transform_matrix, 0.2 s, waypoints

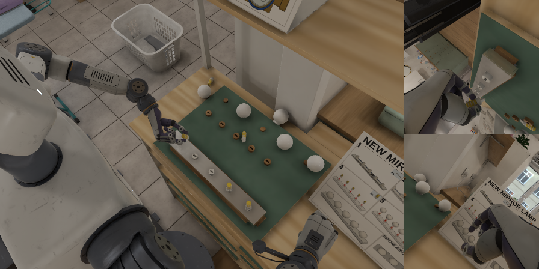R 442 -339 135, 46 10 -88, 86 19 47, 13, tips 15 27 124, 15 67 126, 6 44 74, -10 40 66, -21 39 59. L 381 153 104, 55 -78 -30, 80 39 45, 3, tips 18 -34 124, 16 -60 125, 7 -44 66, -10 -42 59, -21 -40 53. Base. Camera 135 -373 1022, 27 45 -85, 74 -67 -12
right matrix: -0.213 0.861 0.462 0.442 0.977 0.190 0.098 -0.339 -0.004 0.472 -0.882 0.135; gripper: 0.013; thumb: 0.015 0.027 0.124; index: 0.015 0.067 0.126; middle: 0.006 0.044 0.074; ring: -0.010 0.040 0.066; little: -0.021 0.039 0.059
left matrix: 0.234 0.802 0.549 0.381 0.485 0.394 -0.781 0.153 -0.843 0.449 -0.297 0.104; gripper: 0.003; thumb: 0.018 -0.034 0.124; index: 0.016 -0.060 0.125; middle: 0.007 -0.044 0.066; ring: -0.010 -0.042 0.059; little: -0.021 -0.040 0.053
base: 0.000 0.000 0.000

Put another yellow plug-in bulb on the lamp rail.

right matrix: -0.213 0.861 0.462 0.442 0.977 0.190 0.097 -0.340 -0.004 0.472 -0.882 0.135; little: -0.022 0.039 0.059
left matrix: 0.006 0.811 0.584 0.375 0.455 0.518 -0.724 0.164 -0.891 0.270 -0.366 0.102; gripper: 0.000; thumb: 0.018 -0.039 0.123; index: 0.017 -0.054 0.123; little: -0.021 -0.040 0.054
